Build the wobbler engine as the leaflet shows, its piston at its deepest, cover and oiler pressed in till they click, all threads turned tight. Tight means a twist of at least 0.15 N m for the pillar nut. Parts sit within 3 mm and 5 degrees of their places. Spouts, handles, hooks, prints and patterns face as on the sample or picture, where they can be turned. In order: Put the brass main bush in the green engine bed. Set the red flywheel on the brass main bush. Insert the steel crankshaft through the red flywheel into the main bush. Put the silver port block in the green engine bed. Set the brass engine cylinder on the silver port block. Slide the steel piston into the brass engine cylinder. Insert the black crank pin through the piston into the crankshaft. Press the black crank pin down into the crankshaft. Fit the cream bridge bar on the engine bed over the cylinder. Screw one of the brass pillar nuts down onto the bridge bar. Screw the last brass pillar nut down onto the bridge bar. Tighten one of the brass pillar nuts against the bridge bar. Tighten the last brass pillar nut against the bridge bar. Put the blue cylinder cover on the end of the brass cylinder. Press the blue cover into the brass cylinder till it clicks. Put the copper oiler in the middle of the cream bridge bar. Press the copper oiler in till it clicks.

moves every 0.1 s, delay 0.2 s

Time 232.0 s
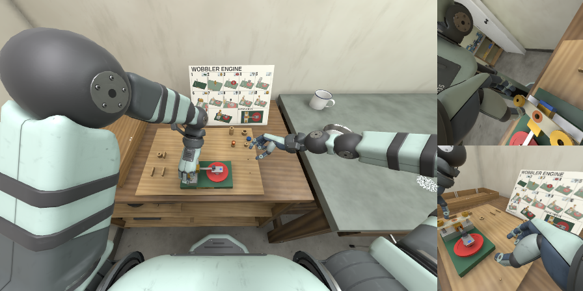C553 R534615329432569475464499593024t513514604i513564605m505536563r492534555e611544271 L474620309499600501523499597038t512486605i520435605m505435605r492466555e463522284 E500553

L497496501497481502500
L497497501497481502500
L496497501497481503500
L496497500497481503500
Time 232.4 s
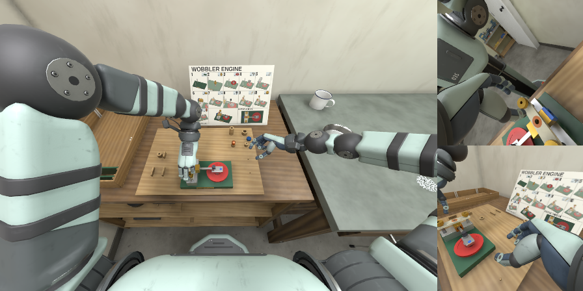C553 R534615329432569475464499593024t513514604i513564605m505536563r492534555e611544271 L474616310497600496500504600043t512489605i520433605m505432605r492466555e453523286 E500553

L495497501497481502500
L495498501497481502500
L495498502498481502500
L495498502498481502500
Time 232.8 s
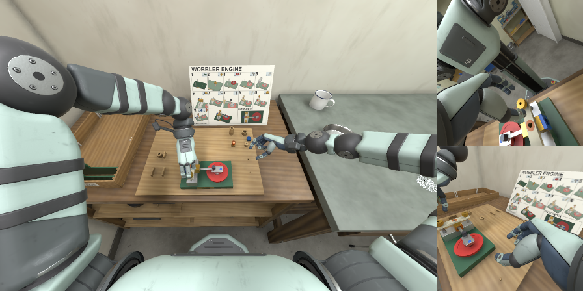C553 R534615329432569475464499593024t513514604i513564605m505536563r492534555e611544271 L472615311495599491475507597043t512489605i520433605m505432605r492466555e441525289 E500553

L495499501497481502500
L495499501497482502500
L495499502497482503500
L494499502497481503500
